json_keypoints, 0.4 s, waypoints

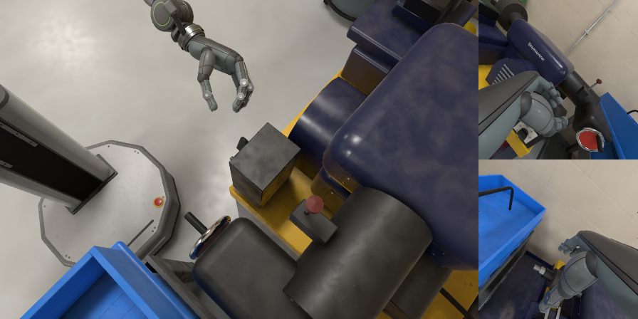R 688 -495 1289, 0 0 -100, 100 0 0, 114, tips 18 -13 147, 25 124 148, 5 125 149, -15 125 145, -33 123 122. L 391 435 1009, 68 -70 -22, -71 -71 4, 31, tips 18 -31 148, 25 -80 149, 5 -81 149, -15 -81 145, -33 -84 130. Camera 662 214 1628, -24 22 -94, 74 68 -3
{"right": {"points": [688.0, -495.1, 1409.1, 620.7, -495.1, 1289.2, 754.9, -495.1, 1288.9], "thumb": [17.7, -12.6, 147.0], "index": [25.1, 124.1, 148.4], "middle": [4.7, 124.6, 149.1], "ring": [-14.9, 125.1, 144.7], "little": [-33.4, 122.9, 122.4]}, "left": {"points": [308.8, 518.8, 1035.1, 372.7, 417.0, 1010.2, 409.1, 453.4, 1008.2], "thumb": [17.8, -31.4, 147.6], "index": [24.9, -80.4, 148.8], "middle": [4.9, -80.9, 149.3], "ring": [-14.8, -81.5, 144.6], "little": [-33.0, -84.0, 129.9]}}

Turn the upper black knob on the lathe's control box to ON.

{"right": {"points": [688.1, -495.7, 1408.7, 620.8, -495.8, 1288.8, 755.0, -495.8, 1288.6]}, "left": {"points": [233.3, 487.6, 937.8, 336.0, 420.4, 937.3, 353.4, 467.1, 923.2], "thumb": [17.7, -31.1, 147.7], "index": [24.9, -80.7, 148.7], "middle": [5.0, -80.0, 148.6], "ring": [-14.8, -81.6, 144.7], "little": [-32.9, -84.3, 129.8]}}
